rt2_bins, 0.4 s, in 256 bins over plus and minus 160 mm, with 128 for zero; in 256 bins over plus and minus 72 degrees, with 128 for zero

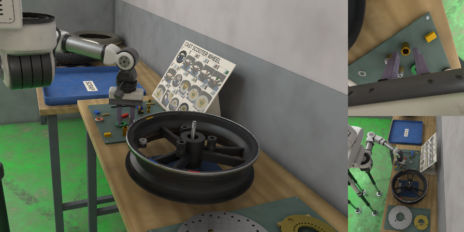R 531 208 50, 0 1 -100, -95 32 0, 30. Base. Camera 249 -801 541, 38 83 -40, 92 -38 8

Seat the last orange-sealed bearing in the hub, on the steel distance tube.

0 106 177 140 127 128 128 154 128 128 128
